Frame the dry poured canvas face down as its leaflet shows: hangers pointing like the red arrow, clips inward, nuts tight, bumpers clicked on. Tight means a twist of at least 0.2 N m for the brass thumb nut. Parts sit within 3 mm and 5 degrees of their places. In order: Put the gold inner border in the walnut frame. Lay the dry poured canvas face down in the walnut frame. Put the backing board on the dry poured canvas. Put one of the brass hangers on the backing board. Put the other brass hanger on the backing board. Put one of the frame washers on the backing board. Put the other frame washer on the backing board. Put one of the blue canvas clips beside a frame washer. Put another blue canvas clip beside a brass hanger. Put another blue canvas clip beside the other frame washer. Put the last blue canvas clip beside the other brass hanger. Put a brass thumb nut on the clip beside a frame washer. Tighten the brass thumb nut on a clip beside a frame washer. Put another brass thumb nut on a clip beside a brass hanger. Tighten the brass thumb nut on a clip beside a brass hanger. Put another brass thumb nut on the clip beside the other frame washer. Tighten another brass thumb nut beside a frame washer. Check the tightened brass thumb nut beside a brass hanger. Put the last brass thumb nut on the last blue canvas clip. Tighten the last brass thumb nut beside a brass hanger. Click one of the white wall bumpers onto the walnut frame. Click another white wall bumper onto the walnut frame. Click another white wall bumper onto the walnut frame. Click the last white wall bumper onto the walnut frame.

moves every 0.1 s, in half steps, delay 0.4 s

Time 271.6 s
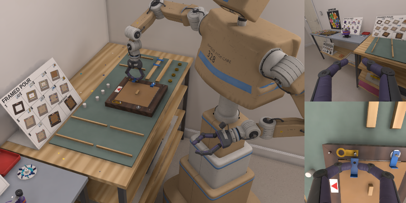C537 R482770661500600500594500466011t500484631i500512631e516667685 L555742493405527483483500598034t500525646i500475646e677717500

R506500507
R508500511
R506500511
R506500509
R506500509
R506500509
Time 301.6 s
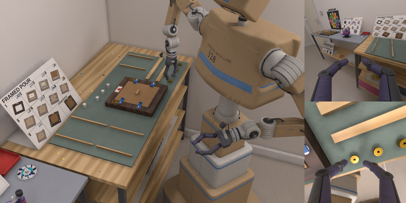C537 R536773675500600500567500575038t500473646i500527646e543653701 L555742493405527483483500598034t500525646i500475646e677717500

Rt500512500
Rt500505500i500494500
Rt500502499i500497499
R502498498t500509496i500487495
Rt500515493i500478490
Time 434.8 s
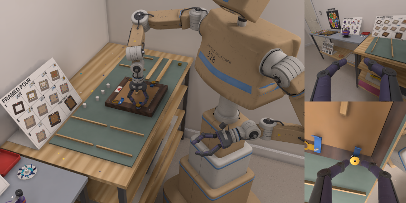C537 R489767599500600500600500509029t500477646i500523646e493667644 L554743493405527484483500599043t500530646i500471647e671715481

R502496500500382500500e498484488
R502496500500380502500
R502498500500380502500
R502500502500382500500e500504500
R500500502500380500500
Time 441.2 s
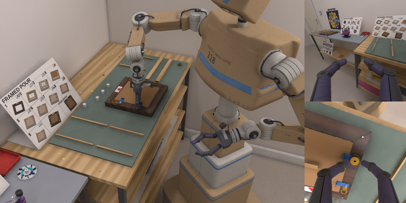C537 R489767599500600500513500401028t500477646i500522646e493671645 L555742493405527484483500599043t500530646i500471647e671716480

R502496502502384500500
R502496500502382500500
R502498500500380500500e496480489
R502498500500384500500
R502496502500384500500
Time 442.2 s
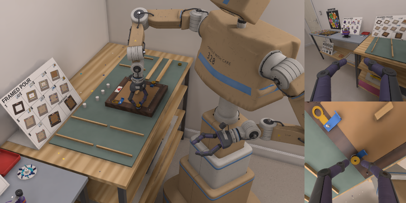C537 R489767599500600500580500560028t500477646i500522646e492665642 L555742493405527484483500599043t500530646i500471647e671717480

R502498502500382500500
R500502502500380500500e500508498
R500504500500388500500 Le498500502
R502508502500414500500e501508494
R502510500500446500500e501508494 Le498496502
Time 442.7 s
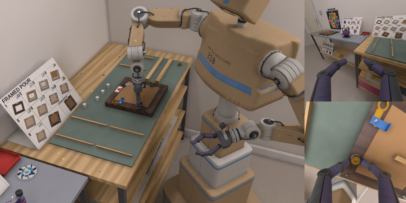C537 R489766599500600500484500599028t500477646i500522646e492663641 L554742493405527484483500599043t500530646i500471647e671717480

R502510502500474500500
hold
hold
hold
Rt500505500i500496500
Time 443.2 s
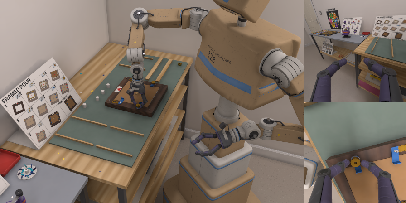C537 R489770599501600500419500559028t500477646i500522646e492664640 L555743493405527484483500599043t500530646i500471647e671716481

hold
Rt500505500
Rt500500501i500496500
Rt500510496i500486495
Rt500521490i500471486
R502498502500502500500t500529484i500461476
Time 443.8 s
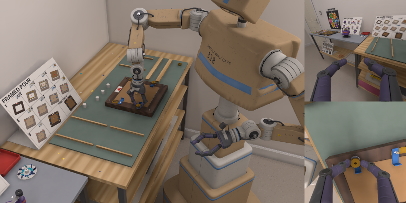C537 R489769599500600500419500559020t500482646i500519646e492664640 L555742493405527484483500599043t500530646i500471647e671716481

R502496502500516502500
R502496502500536502500t500528485i500461477
R502496502500570500500
R500496502498600500500
R502496502498614500500
R502496502500618500500
R502496502500618500500e500508502
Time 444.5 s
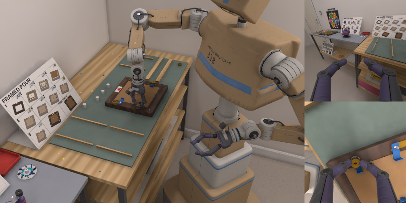C537 R489769599500600500439500579017t500484645i500518645e492665641 L554742493405527484483500599043t500530646i500471647e671716481

R502496502500618500500
R504496499500618500500
R504496499500616500500
R504496499500618502500
R504496499500616502500
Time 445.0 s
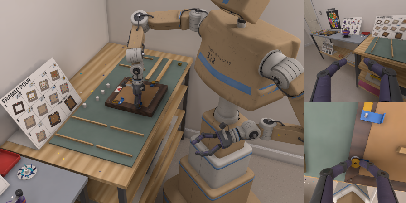C537 R488770599500600500540500592017t500484645i500517645e493669644 L554743493405527484483500599043t500530646i500471647e671717481

R504494499498618500500
R502494500498616500500
R502496498500614500500e502506500
R502496498500616500500
R502496498500618500500
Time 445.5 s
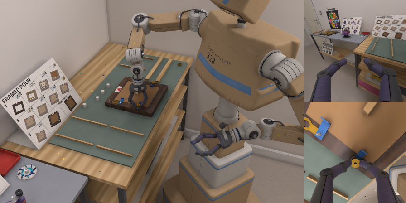C537 R489770600500600500600500507017t500484645i500517645e494673646 L554743493405527484483500599043t500530646i500471647e671717481

R502494498498608500500
R502494498498568502500
R502494498500526502500
R502494498500504500500
hold
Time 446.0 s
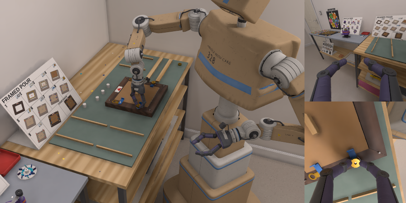C537 R489770600500600500556500417017t500484645i500517645e495677646 L554742493405527484483500599043t500530646i500471647e671716481

R502494498500502500500
R502494498500516500500
R502494498500530500500
R502494498500536500500
R502494498500538502500
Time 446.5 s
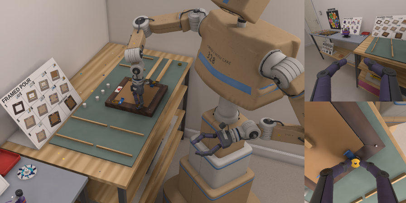C537 R489770600500600500545500411017t500484645i500517645e495677647 L554742493405527484483500599043t500530646i500471647e671716481

R502494498498538502500e498492498
R502494498498538500500e495484497
R502494498500538500500
R502494498500540500500
R502494500500540500500
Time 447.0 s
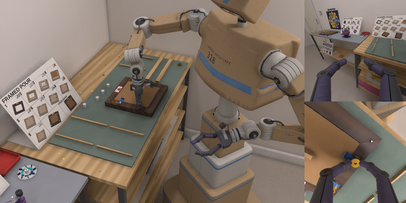C537 R489770600500600501518501402017t500484645i500517645e495678646 L554742493405527484483500599043t500530646i500471647e671716481

R502494500500538500500
R502496500500538500500
R502494500500538500500
R502494500500540502500
R502496500500538502500e497490496
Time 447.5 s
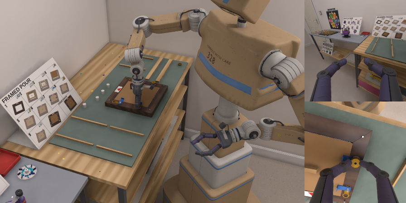C537 R489770600500600500481500402017t500484645i500517645e495677646 L554742493405527484483500599043t500530646i500471647e671716481

R502494500498538500500
R502494500498538500500e498490498
R502494500500538500500
R502494500500540500500
R502494500500540500500
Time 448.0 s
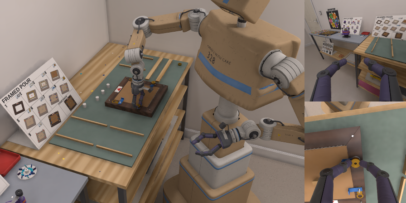C537 R489770599500600500445500416017t500484645i500517645e495677646 L554742493405527484483500599043t500530646i500471647e671716481

R502494500500538500500
R502494500500538500500
R502494500500538500500
R502494500500540500500
R502494502500540502500
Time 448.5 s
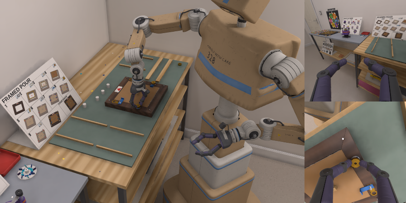C537 R489770599500600500419500441017t500484645i500517645e495677646 L554742493405527484483500599043t500530646i500471647e671716481

R502494502500538502500
R502494502500538500500
R502494502500538500500
R502494502500536500500
R502494502500522500500
